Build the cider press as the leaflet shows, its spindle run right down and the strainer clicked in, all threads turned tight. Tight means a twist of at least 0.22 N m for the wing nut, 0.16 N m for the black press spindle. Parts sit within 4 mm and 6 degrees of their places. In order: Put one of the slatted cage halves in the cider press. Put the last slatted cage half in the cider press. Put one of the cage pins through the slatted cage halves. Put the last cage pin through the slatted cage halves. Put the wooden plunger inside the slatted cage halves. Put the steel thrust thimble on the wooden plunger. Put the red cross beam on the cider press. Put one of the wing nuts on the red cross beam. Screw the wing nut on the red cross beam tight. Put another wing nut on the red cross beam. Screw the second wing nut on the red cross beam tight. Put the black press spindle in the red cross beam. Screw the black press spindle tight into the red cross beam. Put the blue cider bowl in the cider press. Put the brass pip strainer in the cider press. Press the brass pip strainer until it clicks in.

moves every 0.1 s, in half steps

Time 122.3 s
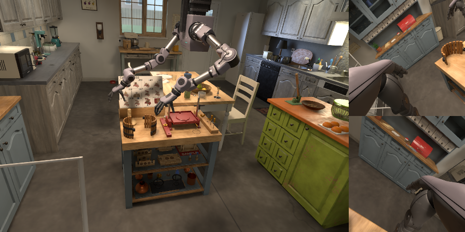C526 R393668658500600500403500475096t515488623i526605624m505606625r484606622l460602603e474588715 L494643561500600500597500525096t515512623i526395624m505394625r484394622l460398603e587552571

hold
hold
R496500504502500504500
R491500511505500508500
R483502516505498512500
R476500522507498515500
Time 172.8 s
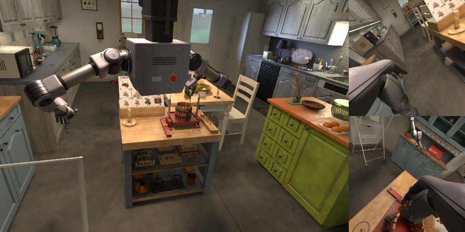C526 R543646661506600497409504458008t515534624i521556626m505557625r488542556l472540551e591599601 L337676552500600500542500409096t515512623i526395624m505394625r484394622l460398603e363585461

R484512499508472517500
R492514499503486510500
R496514498500494504500
R500508500
R500504502
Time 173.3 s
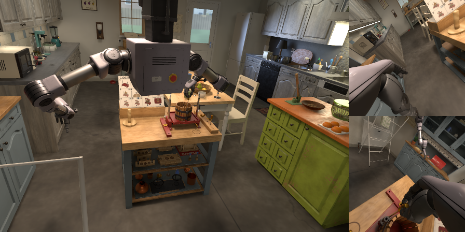C526 R541649661500600500414499449008t515534624i521556626m505557625r488542556l472540551e588603601 L337676552500600500542500409096t515512623i526395624m505394625r484394622l460398603e363585461

hold
hold
R500500500
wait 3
R502500502
R504502502498500498500
R504504504t503516495r500501500l500501500
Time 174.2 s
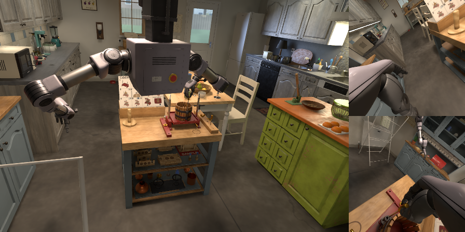C526 R542650661500600499414500450008t515534624i521556626m505557625r488542556l472540551e587603601 L337676552500600500542500409096t515512623i526395624m505394625r484394622l460398603e363585461

R502510502
R502516502498500500500
R500522500
R500528500
R500536500
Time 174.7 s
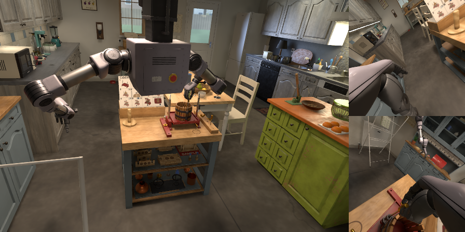C526 R542656661500600498414499450008t516534624i521556626m505556625r488543556l472541551e584607601 L337676552500600500542500409096t515512623i526395624m505394625r484394622l460398603e363585461

R500544500
R498542500
R498536498
R498524500
R500516500
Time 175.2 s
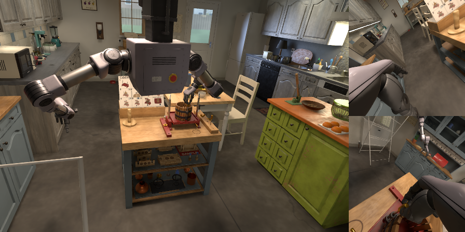C526 R542665661500600498414499450007t516534624i521556626m505556625r488543556l472541551e579613600 L337676551500600500542500409096t515512623i526395624m505394625r484394622l460398603e363585461

R500508500
hold
hold
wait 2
R500502502
R500504502
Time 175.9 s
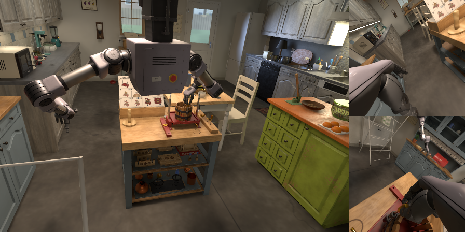C526 R542666661500600498414499450007t516534624i521556626m505556625r488543556l472541551e579614600 L337676552500600500542500409096t515512623i526395624m505394625r484394622l460398603e363585461

R498510500
R498518500500500498500t501516495m500494498
R498530500
R496536500502500498500
R496534498
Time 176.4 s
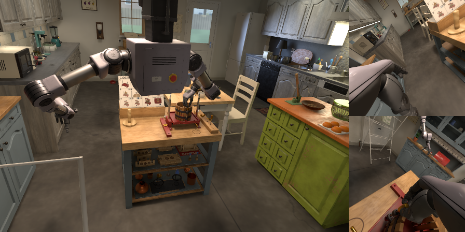C526 R541673661502600498414500450008t515534624i521556626m505557625r488543556l472541551e575617600 L337676552500600500542500409096t515512623i526395624m505394625r484394622l460398603e363585461

R498528498
R500522500
R500514500
R500508500
hold
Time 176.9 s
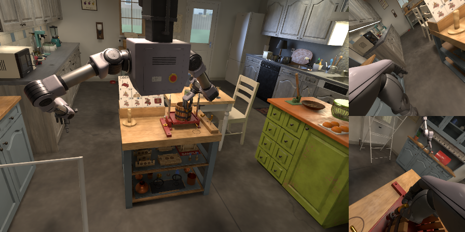C526 R541677661502600498414501450008t515534624i521556626m505557625r488543556l472541551e572620599 L337676552500600500542500409096t515512623i526395624m505394625r484394622l460398603e363585461

hold
R500500500
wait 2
R500502500t501508498i500495499m500497499
Rt500501500i500499500m500499500
R500502500t500499500i500501500m500501500
hold
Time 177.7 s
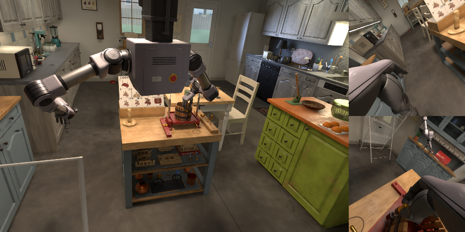C526 R541677661502600499414501450010t515532625i521557626m505557626r488543556l472541551e572620599 L337676552500600500542500409096t515512623i526395624m505394625r484394622l460398603e363585461

Rt500500499i500501500m500501500
Rt500499500i500501500m500501500
Rt500495500i501505500m500506500
Rt500492500i501510499m500511499r500498504l500498504
Rm500510499r500497506l500499504
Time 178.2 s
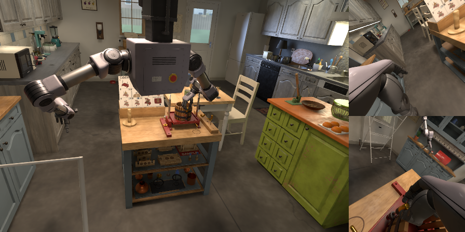C526 R541678661502600498414501450021t515527624i522563626m505564625r488542557l472540552e572620599 L337676552500600500542500409096t515512623i526395624m505394625r484394622l460398603e363585461

Rt500498500m500505500r500497507l500499504
Rt500501500i500501500m500500501r500499505l500499504
R500494500t500498500i500503500m500502500r500500504l500499504
R500484500l500499503
R504468502500506496500
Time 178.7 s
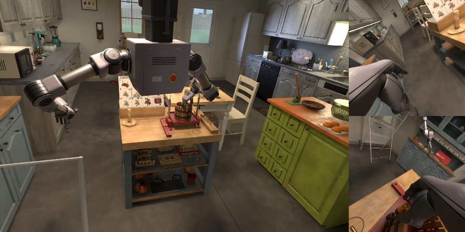C526 R541676661502600498414501450032t515524624i523570625m505571625r489540566l473538559e573619599 L337676552500600500542500409096t515512623i526395624m505394625r484394622l460398603e363585461

R512456503501514490500
R525458506500530480500
R537472511501546472500
R549492514503562468500
R558508515507574463500
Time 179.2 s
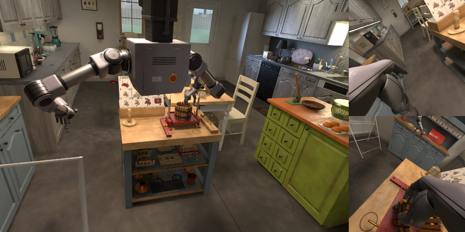C526 R550668663521598495404520481033t515523624i523571625m505571625r489540566l473538559e583612596 L337676552500600500542500409096t515512623i526395624m505394625r484394622l460398603e363585461

R562518516509580467500
R564524518513584471500
R572528519518588474500
R572530517520588480500
R574532517523588488500
